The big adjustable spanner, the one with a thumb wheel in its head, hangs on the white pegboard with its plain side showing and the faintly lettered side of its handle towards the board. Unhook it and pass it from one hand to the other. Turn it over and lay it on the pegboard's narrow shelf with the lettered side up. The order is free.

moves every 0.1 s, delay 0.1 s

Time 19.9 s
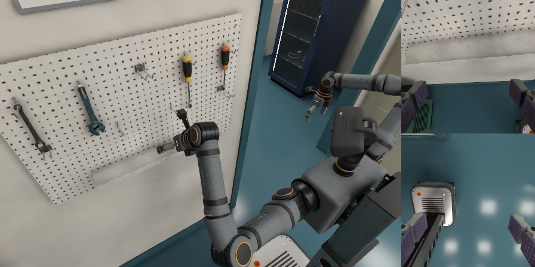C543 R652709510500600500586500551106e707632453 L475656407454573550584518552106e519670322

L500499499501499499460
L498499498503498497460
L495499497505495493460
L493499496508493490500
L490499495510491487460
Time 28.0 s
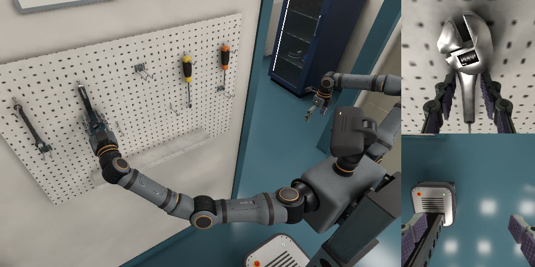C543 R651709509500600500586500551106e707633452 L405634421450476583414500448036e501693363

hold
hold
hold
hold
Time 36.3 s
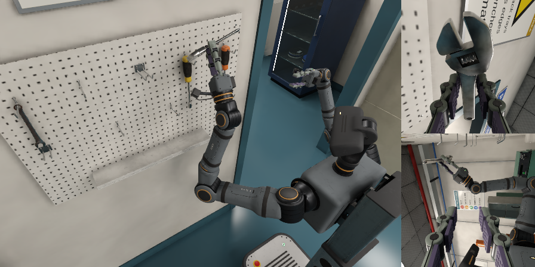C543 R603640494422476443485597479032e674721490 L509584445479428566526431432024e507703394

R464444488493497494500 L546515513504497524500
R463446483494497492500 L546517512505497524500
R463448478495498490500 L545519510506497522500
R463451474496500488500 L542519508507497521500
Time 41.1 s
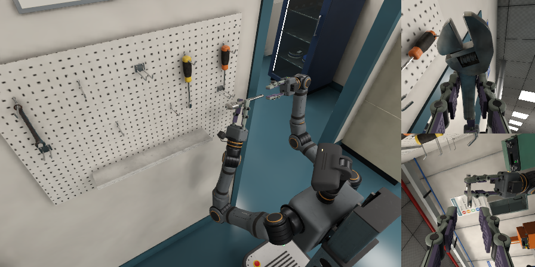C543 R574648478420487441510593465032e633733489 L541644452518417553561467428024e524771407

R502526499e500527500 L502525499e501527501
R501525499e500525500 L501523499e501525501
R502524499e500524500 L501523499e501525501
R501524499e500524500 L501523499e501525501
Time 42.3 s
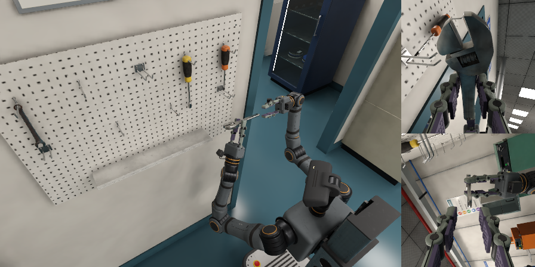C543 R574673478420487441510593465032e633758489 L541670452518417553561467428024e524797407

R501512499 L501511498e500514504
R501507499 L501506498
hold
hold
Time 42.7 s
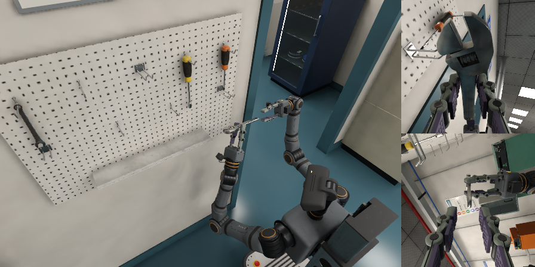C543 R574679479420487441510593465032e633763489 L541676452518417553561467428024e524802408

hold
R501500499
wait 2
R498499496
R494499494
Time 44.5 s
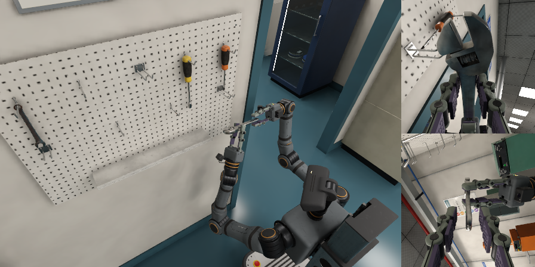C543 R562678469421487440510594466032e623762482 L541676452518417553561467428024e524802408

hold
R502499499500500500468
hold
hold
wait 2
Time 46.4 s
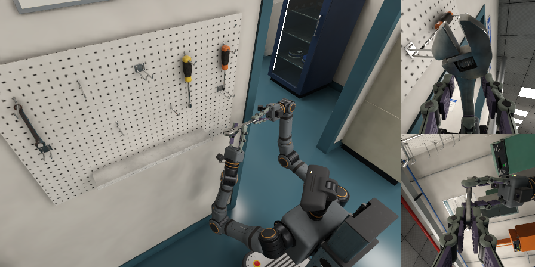C543 R562678469421488440511594467007e623761482 L541676452518417553561467428040e524803408

L500501498
L499505495
L498512491
L496519485
R498499499 L496522484
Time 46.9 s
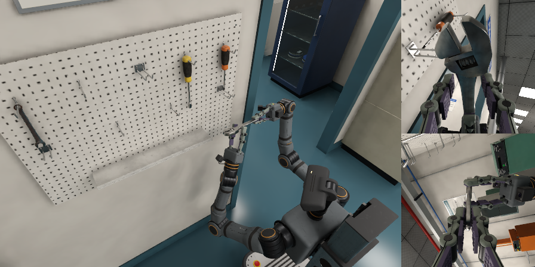C543 R562678469421488440511594467007e623761482 L540678451518417553561467428040e522804405

R494499500500501502500 L497519486
R486501502502502503500 L500513490
R477504506503503504500 L502507494
R468507510505504504500
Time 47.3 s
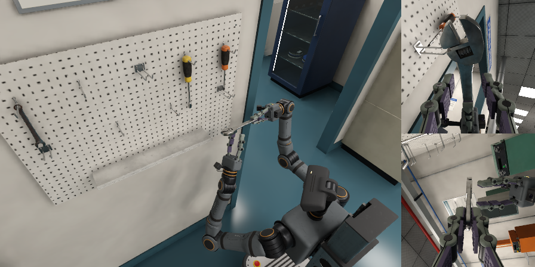C543 R560679470420488441510594468007e622761481 L539685447518417553561467428040e515806387

R460511514507505505500
R457514516509506505500
R455517518510506505500
R455519518510507505500
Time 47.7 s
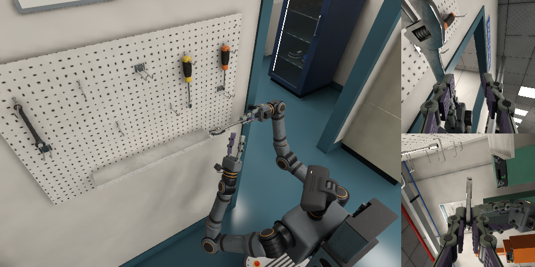C543 R547682474418489444504597475007e619760478 L539685446518417553561467428040e514806385

R455521516510507505500
R455522511509507505500
R454522505508506505500
R456521498507506505500
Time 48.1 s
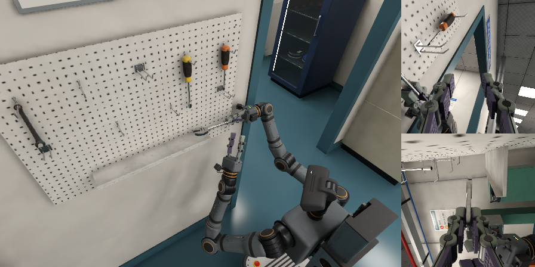C543 R531689479414491449498599486007e615759475 L539685447518417553561467428040e514806385

R460518494506505505500
R468514492505504504500
R478509493503503503500
R487505495
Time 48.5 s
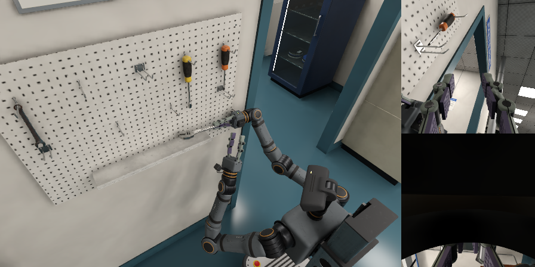C543 R518695479412491453494600493007e611760470 L539685446518417553561467428040e514806385

R495502497501501502500
R499500498
hold
hold
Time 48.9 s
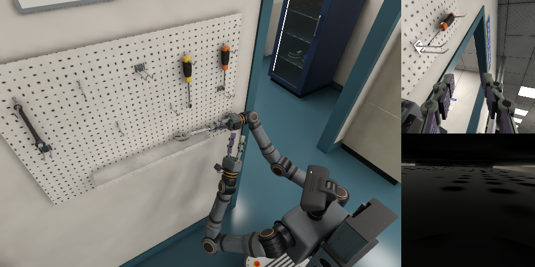C543 R513698478411491455492600496007e609760468 L539685446518417553561467428040e514806385

hold
hold
hold
R502497499
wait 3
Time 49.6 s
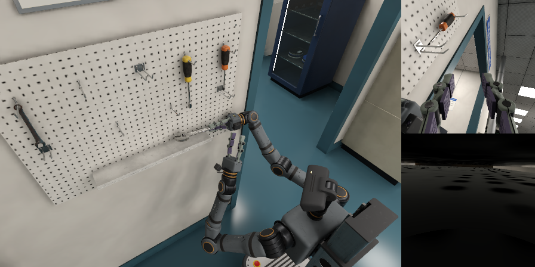C543 R513698477411491455492600496007e609760468 L539685446518417553561467428040e514806385

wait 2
R502500500500500500500
R502502500500500499500
R503504500500500498500
R503505499501500498500
R503506499501500498500
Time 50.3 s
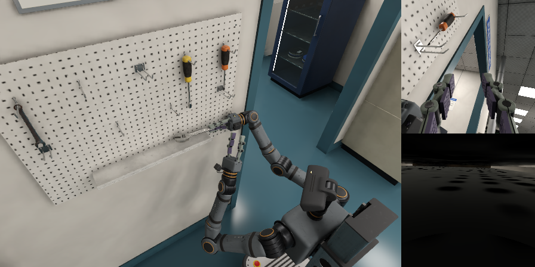C543 R513699477411493455494600497007e609760468 L539685446518417553561467428040e514806385

R502506499501500498500
R502506499501500498500
R502506499501500498500
R502504499
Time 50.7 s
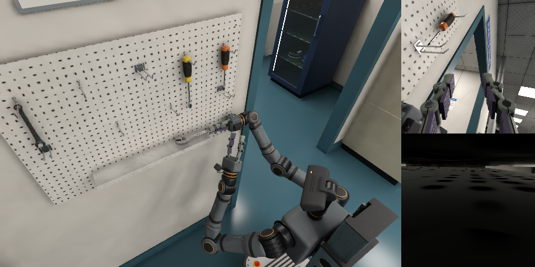C543 R513702477411498455498600499007e609761468 L539685446518417553561467428040e514806385

R502502499
hold
hold
hold
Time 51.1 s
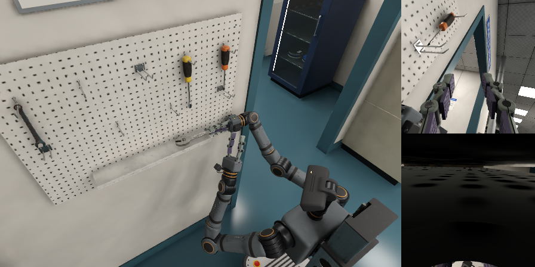C543 R514703477411498455499600499007e609762468 L539685446518417553561467428040e514806385

hold
hold
R501500500
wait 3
R501500499500500500525
hold
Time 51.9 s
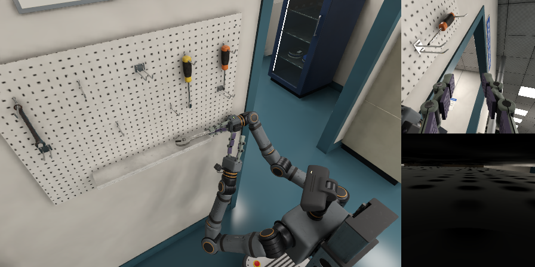C543 R514703477411498455499600499007e609762468 L539685446518417553561467428040e514806385

hold
hold
hold
hold
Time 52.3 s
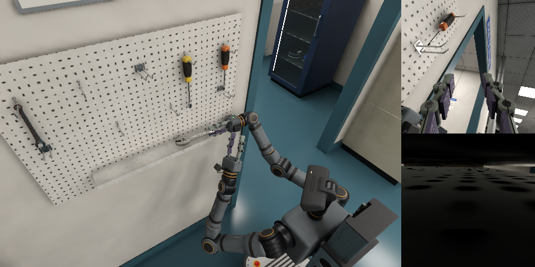C543 R513703477411498455499600499032e609762468 L539685446518417553561467428040e514806385

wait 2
R502498500
R505498501
R509499503
R516499506
R522500510
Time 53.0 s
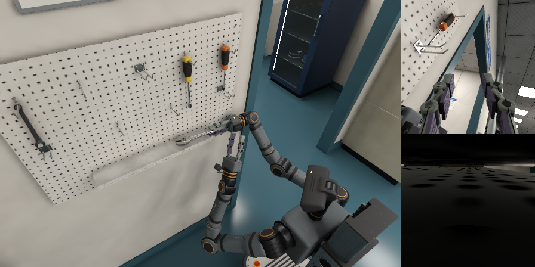C543 R514703478411498455499600499032e609762468 L539685446518417553561467428040e514806385

R524499511
R521499510
R514499506
R508499503
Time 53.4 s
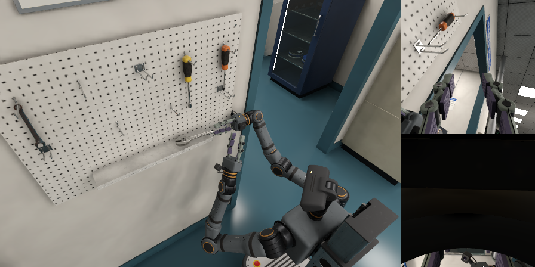C543 R521703481411498455499600499032e611765471 L539685446518417553561467428040e514806385

hold
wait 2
R502499499500500500467
hold
hold
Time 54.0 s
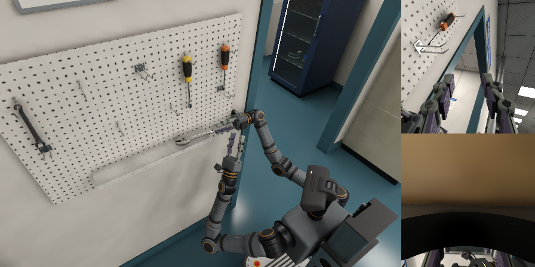C543 R523703482411498455499600499032e612766472 L539685446518417553561467428040e514806385

hold
hold
hold
hold
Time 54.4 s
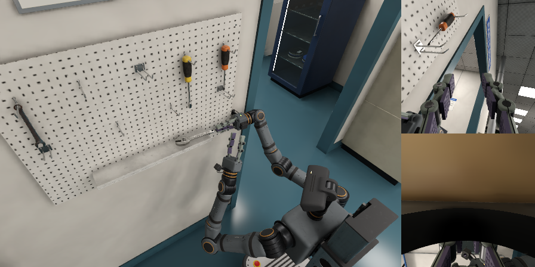C543 R523703482411498455499600499009e612766472 L539685446518417553561467428040e514806385

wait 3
R501499499
R499498498
R496497497
R493496496
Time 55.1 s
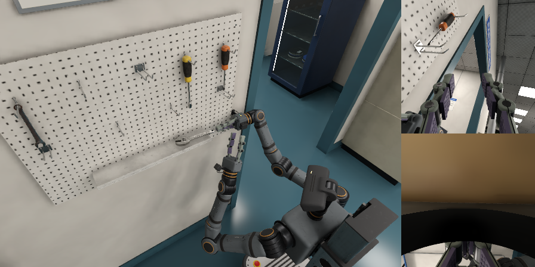C543 R522703482411498455499600499000e612766472 L539685446518417553561467428040e514806385

R491496494
R490497494
R490499493
R490499493
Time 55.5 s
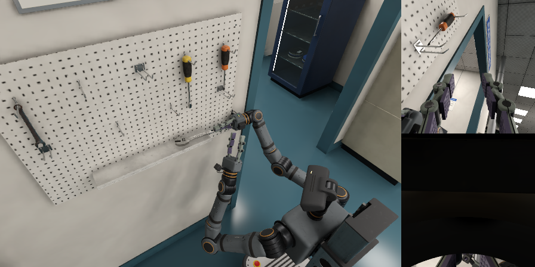C543 R519702480411498455499600499000e611764471 L539685446518417553561467428040e514806385

R490499493
R490499493
R490499493
R490499493
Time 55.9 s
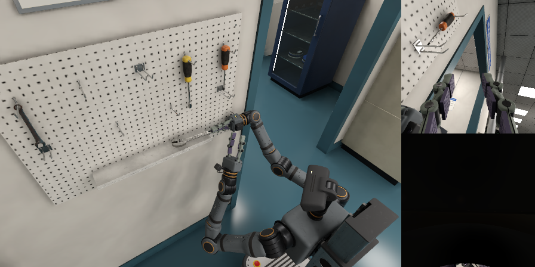C543 R516702479411498455499600499000e610762469 L539685447518417553561467428040e514806385

R493499496
hold
hold
R501499499
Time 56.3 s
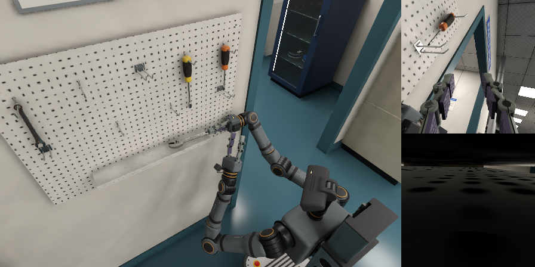C543 R513702477411499455499600499000e609761468 L539685446518417553561467428040e514806385

hold
hold
R502499499500500500540
R505499500
R509498502
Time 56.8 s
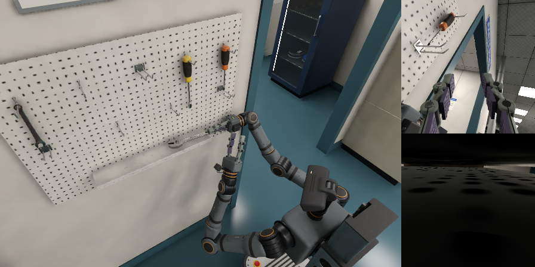C543 R512702477411498455499600499002e609761468 L539685446518417553561467428040e514806385

R516496507
R523492511
R530487515
R535482517
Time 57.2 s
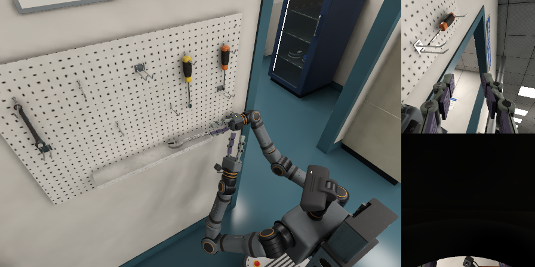C543 R517701479411499455499600499040e610762469 L539685446518417553561467428040e514806385

R536479517
R535479516
R528482512
R521487509
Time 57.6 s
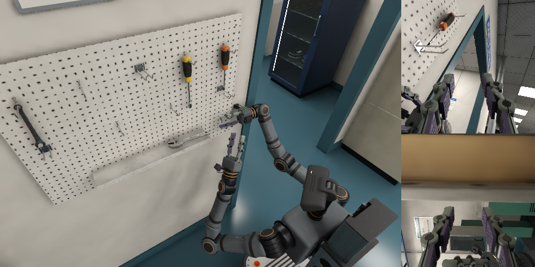C543 R529695485411499455499600499040e615759475 L539685446518417553561467428040e514806385

R512492505
hold
R503498500
hold
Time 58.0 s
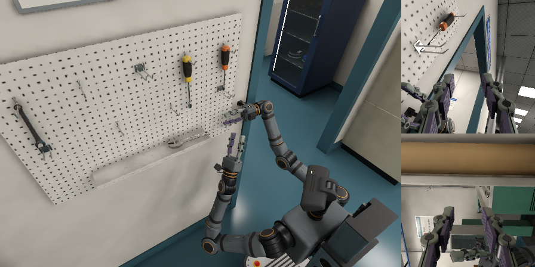C543 R532692487411499455499600499040e618757477 L539685446518417553561467428040e514806385

hold
hold
hold
hold
